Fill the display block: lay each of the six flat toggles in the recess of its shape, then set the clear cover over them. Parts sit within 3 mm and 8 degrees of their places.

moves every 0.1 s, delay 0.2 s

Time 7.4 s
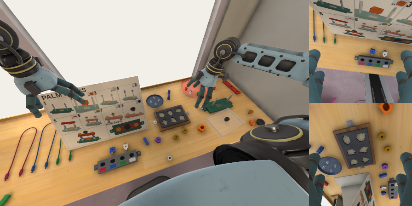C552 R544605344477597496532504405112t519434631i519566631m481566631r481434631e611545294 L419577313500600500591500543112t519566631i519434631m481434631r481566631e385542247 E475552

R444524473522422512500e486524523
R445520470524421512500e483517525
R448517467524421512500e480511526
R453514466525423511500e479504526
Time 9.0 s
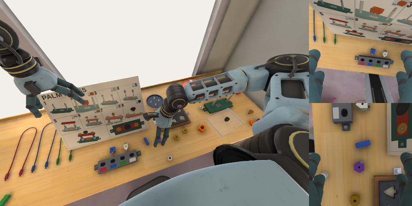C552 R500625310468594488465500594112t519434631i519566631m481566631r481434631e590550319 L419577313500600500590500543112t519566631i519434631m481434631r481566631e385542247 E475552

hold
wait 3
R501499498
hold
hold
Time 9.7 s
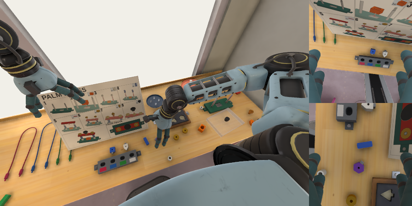C552 R500626310468594487463500593112t519434631i519566631m481566631r481434631e590550319 L419577313500600500591500543112t519566631i519434631m481434631r481566631e385542247 E475552

hold
R500502499t500503500i500497500m500497500r500503500
R500504499t500512500i500488500m500488500r500512500
R500507499t500512500
R500508499t500511500i500489500m500489500r500511500
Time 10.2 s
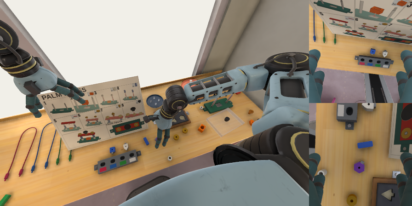C552 R500626310468594487463500593112t519436631i519564631m481564631r481436631e590550319 L419577313500600500590500543112t519566631i519434631m481434631r481566631e385542247 E475552

R500509499t500511499i500490499m500490499r500510499
R500510498t500511500i500489500m500489500r500511500
R500512498t500511500i500489500m500489500r500511500
R500513498t500512500i500488500m500488500r500512500
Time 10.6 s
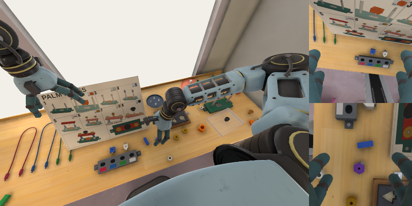C552 R500629310468594487463500593082t519452631i519550631m481550631r481450631e589552319 L419577313500600500591500543112t519566631i519434631m481434631r481566631e385542247 E475552

R500514499t500512500i500489500m500489500r500511500
R500515499t500510500i500489500m500489500r500511500
R501515499t500505500i500495500m500495500r500505500
R501514499t500503500i500495500m500495500r500505500
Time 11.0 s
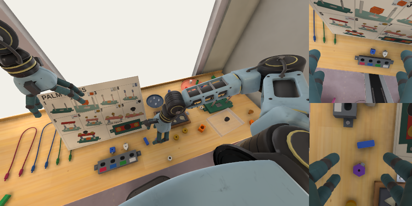C552 R499634309468594487463500593055t519466631i519537631m481537631r481463631e588554320 L419577313500600500591500543112t519566631i519434631m481434631r481566631e385542247 E475552

R500513499t500503499i500496499m500496499r500504499
R500512499t500508499i500488498m500488498r500512498
R500511499t500503499i500496499m500496499r500504499
R500509499t500498500i500500501m500501500r500499500
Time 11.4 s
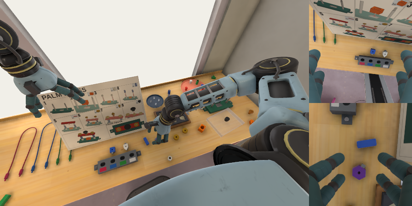C552 R499639310468594487463500593044t519471631i519531631m481531631r481469631e586556321 L419577313500600500590500543112t519566631i519434631m481434631r481566631e385542247 E475552

R500507499i500504501m500504501r500496501
R501506499t500497501
R501504499
hold
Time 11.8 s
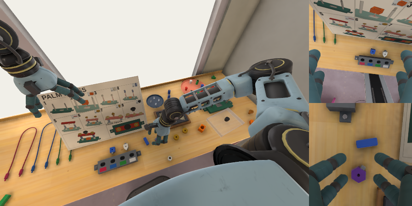C552 R499642309468594487463500593042t519471631i519529631m481529631r481471631e585557321 L419577313500600500590500543112t519566631i519434631m481434631r481566631e385542247 E475552

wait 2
R501500499
R502502498500502500500
R503504498500503500500
R502505498
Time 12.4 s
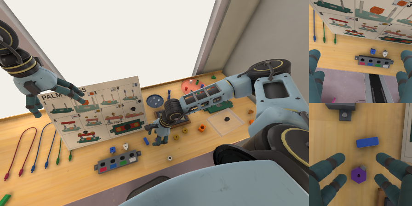C552 R500643309468594487463500593043t519470631i519530631m481530631r481470631e586557321 L419577313500600500590500543112t519566631i519434631m481434631r481566631e385542247 E475552

R501505499
R500505499
R500505499
R501504499
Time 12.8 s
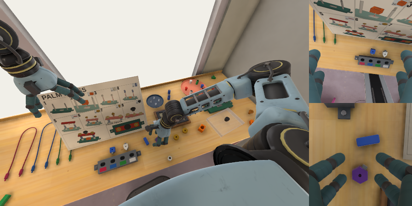C552 R500645309468594488466500594043t519470631i519530631m481530631r481470631e586558321 L419577313500600500590500543112t519566631i519434631m481434631r481566631e385542247 E475552

R501504499
R501504499
R500505499
R500505499
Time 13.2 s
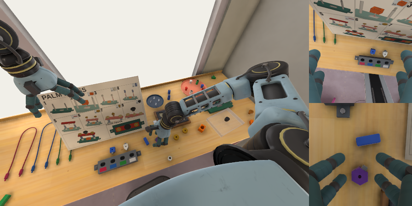C552 R500647309468594488466500594043t519470631i519530631m481530631r481470631e585559321 L419577313500600500591500543112t519566631i519434631m481434631r481566631e385542247 E475552

R500505499
R500505498
R500505498
R500504499
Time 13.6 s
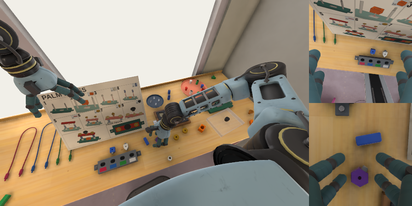C552 R500649309468594488466500594043t519470631i519530631m481530631r481470631e585560321 L419577313500600500590500543112t519566631i519434631m481434631r481566631e385542247 E475552

R500504499
R500505499
R501505499
R501505499
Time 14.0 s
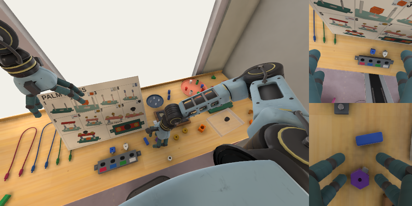C552 R500650309468594488466500594043t519470631i519530631m481530631r481470631e584560322 L419577313500600500590500543112t519566631i519434631m481434631r481566631e385542247 E475552

R500499499
hold
hold
hold
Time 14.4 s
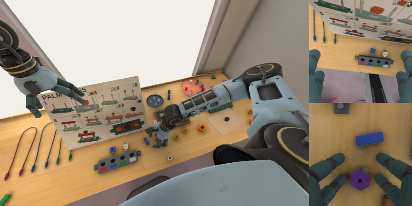C552 R500651309468594488466500594043t519470631i519530631m481530631r481470631e584561322 L419577313500600500590500543112t519566631i519434631m481434631r481566631e385542247 E475552

R501500499
hold
R501499499t500502500i500497500m500497500r500503500
R501497499t500508499i500488498m500488498r500512498
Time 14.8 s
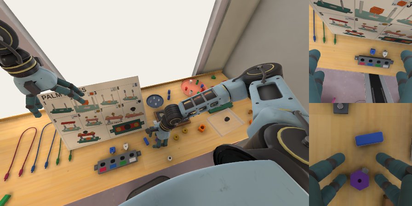C552 R500651309468594488466500594043t519470631i519530631m481530631r481470631e584561322 L419577313500600500591500543112t519566631i519434631m481434631r481566631e385542247 E475552

R501495499500499500500t500515496i500478494m500478494r500522494
R501496499t500501500i500500501m500499500r500501500
Rt500495501i500507501m500506501r500494501
Rm500508502r500492502
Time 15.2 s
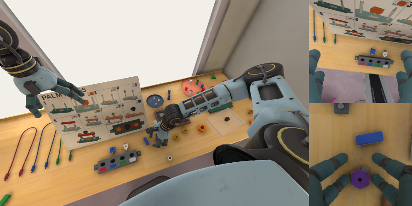C552 R501650309468594488465500594020t519480629i519517629m481520630r481480630e585560321 L419577313500600500590500543112t519566631i519434631m481434631r481566631e385542247 E475552

Rm500505501r500495501
Rt500499500m500502500r500498500
Rt500505500i500496500m500495500r500505500
hold
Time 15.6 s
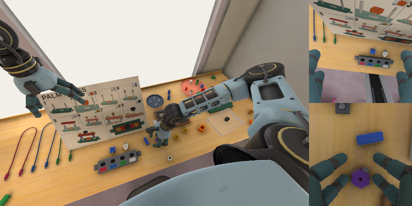C552 R501650309468594488465500594037t519473631i519527631m481528631r481472631e585560321 L419577313500600500590500543112t519566631i519434631m481434631r481566631e385542247 E475552

Rt500505500
Rt500504500i500496500m500495500r500505500
Rt500504499i500494499m500493498r500507498
Rt500502500i500499500m500498500r500502500
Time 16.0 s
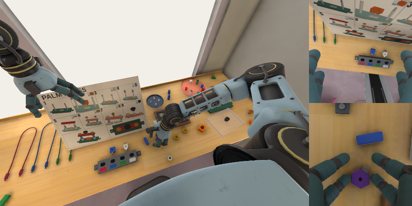C552 R501650309468594488465500594028t519478631i519523631m481523631r481477631e585560321 L419577313500600500591500543112t519566631i519434631m481434631r481566631e385542247 E475552

R500498499t500504499i500495499m500493498r500507498
R500494499t500509497i500487496m500484495r500516495
R501487499t500499501i500500501m500498500r500502500
R501475500t500496501
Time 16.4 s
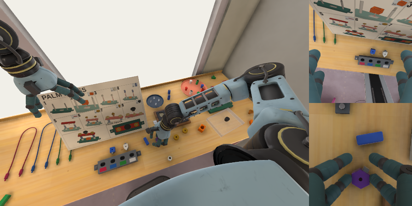C552 R501649309468594488465500594020t519482630i519519630m481521631r481479631e585560321 L419577313500600500590500543112t519566631i519434631m481434631r481566631e385542247 E475552

R502461503
R502445507
R504434513
R505428521m500497499r500503499
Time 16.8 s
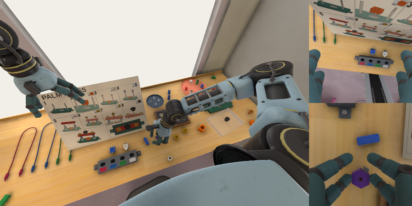C552 R501639310468594488465500594022t519480631i519518631m481521631r481479631e589555319 L419577313500600500591500543112t519566631i519434631m481434631r481566631e385542247 E475552

R509431530500502500500
R515440540500506500500r500504499
R520454544500516500500m500496499
R523470541500532500500
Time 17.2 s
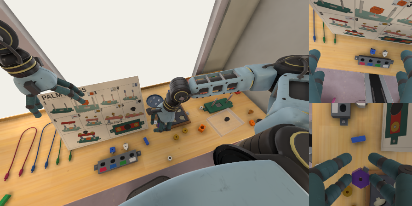C552 R503615319468594489466499594023t519480631i519519631m481521631r481479631e597548314 L419577313500600500590500543112t519566631i519434631m481434631r481566631e385542247 E475552

R523484535500546499500r500504499
R523494529500554499500
R524498525500557499500m500495499r500505499
R525502522500557500500
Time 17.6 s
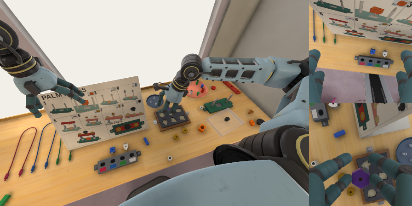C552 R511606333466594502506500600023t519480631i519519631m481521631r481479631e603548307 L419577313500600500590500543112t519566631i519434631m481434631r481566631e385542247 E475552

R525504519501557500500
R525507516501557500500m500495499r500505499
R526509513501557499500m500494499r500506499e498498502 Le501500501
R526512510500557499500
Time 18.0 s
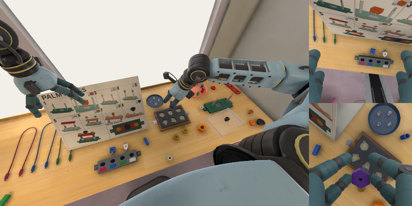C552 R520606342475594523568500573023t519480631i519519631m481521631r481479631e606549303 L419577313500600500590500543112t519566631i519434631m481434631r481566631e385542247 E475552

R525513507500557499500
R524516505501557499500r500506498
R523517503501556499500
R521519501501556499500m500493498e484499518 Le501500501
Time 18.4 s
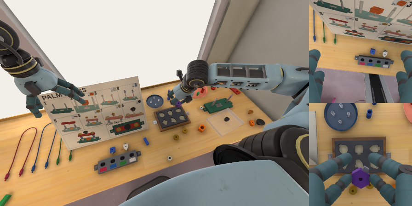C552 R529611346495594533599500512023t519480631i519519631m481521632r481479632e604549306 L419577313500600500591500543112t519566631i519434631m481434631r481566631e385542247 E475552

R519521498500557499500r500506498
R517522497500557499500r500507498
R515524496500557499500
R513525495500556499500m500493497
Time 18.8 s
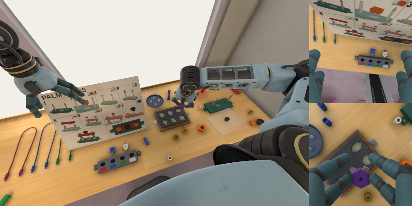C552 R538619346520594526579500439023t519480631i519519631m481521632r481479631e599549311 L419577313500600500590500543112t519566631i519434631m481434631r481566631e385541247 E475552

R511527494500556499500m500492497
R508528494501555499500e484508513
R506529495501550500500e485507511
R505528497501540500500r500508498
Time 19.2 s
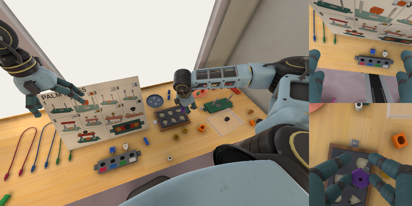C552 R543628344533594507523499403023t519480631i519519631m481520631r481479631e593552316 L419577313500600500591500543112t519566631i519434631m481434631r481566631e385541247 E475552

R504524498500529500500
R502515498500516500500
Rm500492498r500508497
hold
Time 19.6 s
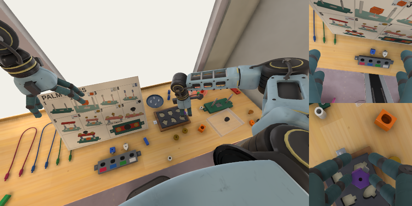C552 R544637343534594494484499401023t519480631i519519631m481520631r481479631e590555319 L419577313500600500591500543112t519566631i519434631m481434631r481566631e385542247 E475552

Rr500509497
Rm500491498
hold
R500501499
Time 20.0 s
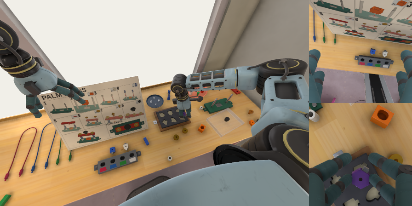C552 R544638343533594493481499402023t519480631i519519631m481521631r481480631e590555319 L419577313500600500590500543112t519566631i519434631m481434631r481566631e385542247 E475552

R501505498m500491497
R501509498
R501511499
R501510499m500490497r500509498
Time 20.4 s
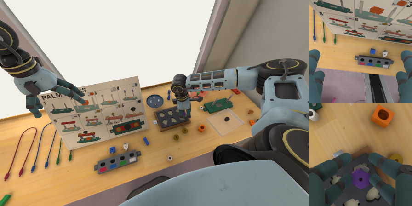C552 R544640343533594493482499402023t519480631i519519631m481520631r481480631e589555319 L419577313500600500590500543112t519566631i519434631m481434631r481566631e385542247 E475552

R500508499
R500506499r500510498
R500505499
R500504499r500510497
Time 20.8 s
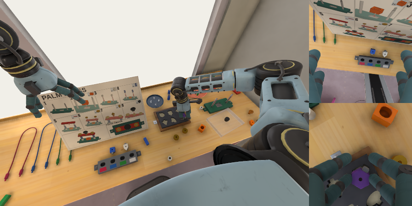C552 R544643343533594493482499402023t519480631i519519631m481520631r481479631e589556319 L419577313500600500591500543112t519566631i519434631m481434631r481566631e385541247 E475552

R500503499
R500503499
R500503499r500510497
hold
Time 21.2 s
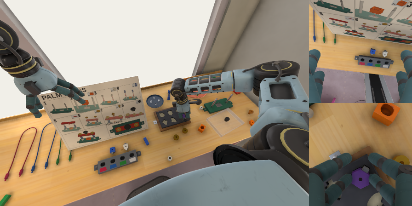C552 R544645343533594493482499402023t519480631i519519631m481520631r481480632e588557319 L419577313500600500590500543112t519566631i519434631m481434631r481566631e385542247 E475552

R500501499
Rm500489497r500511496
hold
hold
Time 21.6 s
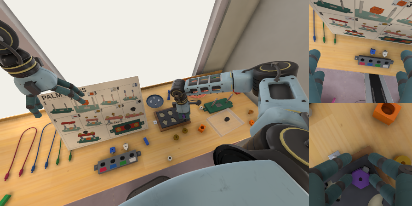C552 R544645343533594493482499402023t519480631i519519631m481520631r481480631e588557320 L419577313500600500590500543112t519566631i519434631m481434631r481566631e385542247 E475552

hold
Rt500493500i500508500m500497497r500502497
Rm500498497r500501497
Rt500494500m500500498r500500498
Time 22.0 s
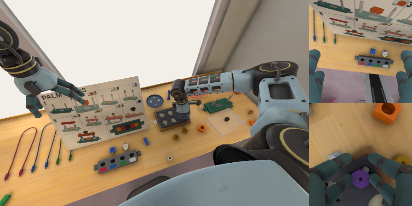C552 R544645343533594493482499402023t519480631i519519631m481521631r481480631e588557319 L419577313500600500590500543112t519566631i519434631m481434631r481566631e385542247 E475552

Rm500501499r500499499
Rm500502500r500499500
Rm500502500r500498500
Rm500504501r500496501
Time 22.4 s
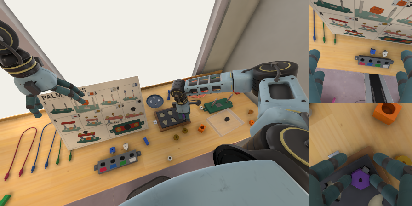C552 R544645343533594493482499402038t519473631i519527631m481522630r481478629e588557319 L419577313500600500591500543112t519566631i519434631m481434631r481566631e385542247 E475552

Rm500504501r500495502
R500498499m500504501
R500494499
R503488498501502500500
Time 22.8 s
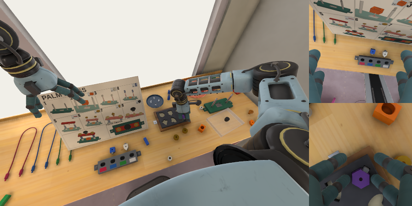C552 R544645343533594493482499402038t519473631i519527631m481526630r481474630e588557319 L419577313500600500591500543112t519566631i519434631m481434631r481566631e385541247 E475552

R512481497501505500500
R527476495500513500500
R545474492500528500500
R558476489500542500500
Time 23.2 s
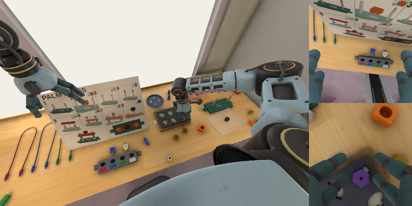C552 R547641343533594493478500402038t519473631i519527631m481527631r481473631e593555316 L419577313500600500591500543112t519566631i519434631m481434631r481566631e385542247 E475552

R564482488500552499500
R564488488499556499500
R562492489499558499500
R559495490499558499500
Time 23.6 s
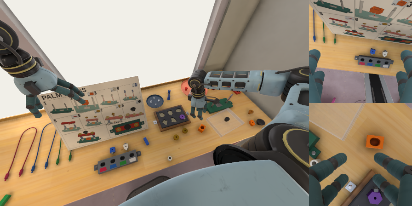C552 R569633339523594476427500432038t519473631i519527631m481527631r481473631e607553302 L419577313500600500590500543112t519566631i519434631m481434631r481566631e385542247 E475552

R557497491500558499500e518499463
R556498492500557499500e514501465
R555499493500557499500e512502468
R554500495500557500500e509502473
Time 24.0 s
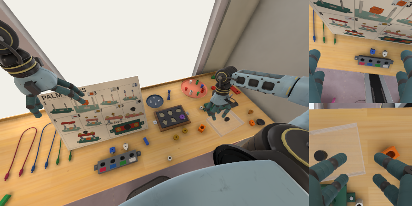C552 R589631336501594466400500496038t519473631i519527631m481527631r481473631e614551288 L419577313500600500590500543112t519566631i519434631m481434631r481566631e385541247 E475552

R555501495500557499500e507502476
R558502496500557499500
R561504496500557499500
R564507497501556499500
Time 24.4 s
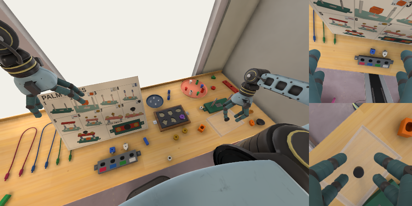C552 R606632335481594471417500555038t519473631i519527631m481527631r481473631e617553278 L419577313500600500590500543112t519566631i519434631m481434631r481566631e385542247 E475552

R566512497501555499500e501507497
R563518497500548499500
R551523497500534499500
R536521498500519498500
